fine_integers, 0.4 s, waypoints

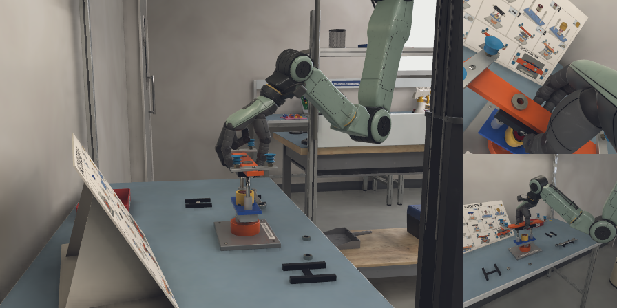R 487 310 184, 0 -1 -100, 98 21 0, 44, tips 19 25 148, 31 88 150, 8 88 150, -13 52 67. Base. Camera 425 1383 389, 9 -98 -17, -100 -9 -1
48712,30972,18351,19770,24391,-118,4409,1929,2506,14839,3120,8817,14977,791,8833,14954,-1333,5220,6696,0,0,0

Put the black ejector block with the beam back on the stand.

48648,30910,17931,19866,24299,-38,2961,2145,5080,14152,2989,7434,14699,774,7600,14568,-1332,5229,6698,9,-1,-9
